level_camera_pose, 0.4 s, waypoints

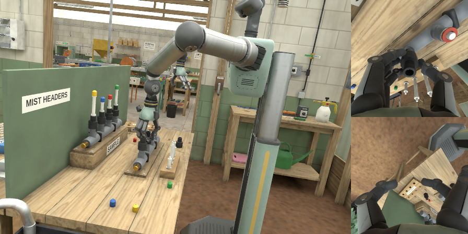R 38 200 1798, -1 100 0, 69 0 -72, 47, tips 0 -33 129, 23 103 129, 0 31 130, -23 103 129. L -85 368 1125, 0 100 0, 76 0 65, 38, tips 0 26 144, 23 -17 145, 0 -29 148, -23 -9 143. Base. Camera 483, 3 22 97, 99 -12 0
R510550700499600500569500428047t500500500i500500500m500500500r500500500 L479592531500600500576500565038t500500500i500500500m500500500r500500500 B500500500

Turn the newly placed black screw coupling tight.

R510550699499600500569500428047 L480577532500600500566500575052t500508500i500487501m500494499r500478503
